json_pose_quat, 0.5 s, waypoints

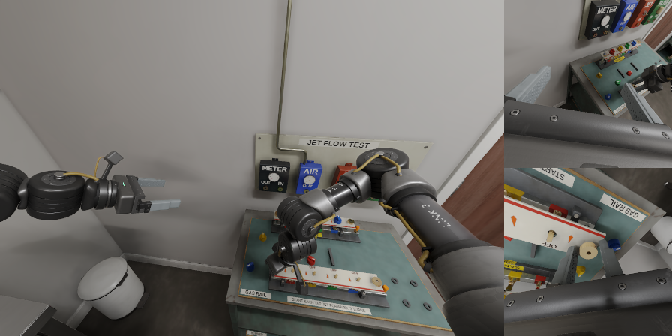R 419 -139 118, 22 10 -97, -38 92 1, 35. L 535 181 387, 48 -73 -49, -83 -56 1, 110. Base. Camera 139 -12 712, 83 -11 -55, -14 -99 0
{"right": {"position": [0.419, -0.139, 0.118], "rotation": [0.120, -0.192, 0.974, 0.026], "gripper": 0.035}, "left": {"position": [0.535, 0.181, 0.387], "rotation": [0.242, 0.764, -0.401, 0.444], "gripper": 0.110}, "base": [0.000, 0.000, 0.000]}

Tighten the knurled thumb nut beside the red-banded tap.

{"right": {"position": [0.417, -0.136, 0.118], "rotation": [0.092, -0.514, 0.851, 0.054]}}
